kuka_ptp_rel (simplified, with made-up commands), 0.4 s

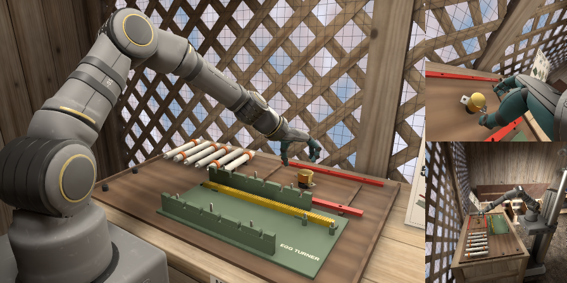R joints -18 44 -33 92 -36 10 86, 632 -127 961, 27 -1 -96, 65 -74 19, 56, tips 13 5 104, 18 73 106, 3 74 106. Torso joints 593. Base. Camera -118 -438 1300, 74 59 -34, 61 -79 -4

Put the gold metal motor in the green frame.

PTP_REL {A1 2.86, A2 8.33, A3 2.35, A4 -12.10, A5 4.29, A6 9.19, A7 3.15}
GRIP(56.0)
